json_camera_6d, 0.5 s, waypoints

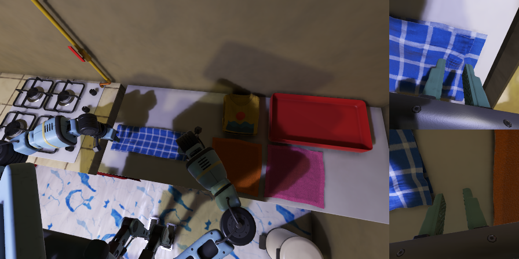R -1 122 854, 12 36 93, 98 11 -16, 26. L -414 53 923, 10 36 93, -98 -11 15, 26. Base. Camera 898, -11 -35 -93
{"right": {"position": [-0.001, 0.122, 0.854], "rotation": [0.156, -0.928, 0.337, 0.981, 0.106, -0.162], "gripper": 0.026}, "left": {"position": [-0.414, 0.053, 0.923], "rotation": [-0.159, 0.927, -0.339, -0.982, -0.114, 0.149], "gripper": 0.026}, "base": [0.000, 0.000, 0.000]}

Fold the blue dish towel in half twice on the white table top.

{"right": {"position": [0.000, 0.123, 0.854], "rotation": [0.157, -0.928, 0.337, 0.981, 0.107, -0.161], "gripper": 0.026}, "left": {"position": [-0.413, 0.053, 0.922], "rotation": [-0.160, 0.927, -0.338, -0.982, -0.115, 0.148], "gripper": 0.026}, "base": [0.020, -0.063, -0.001]}
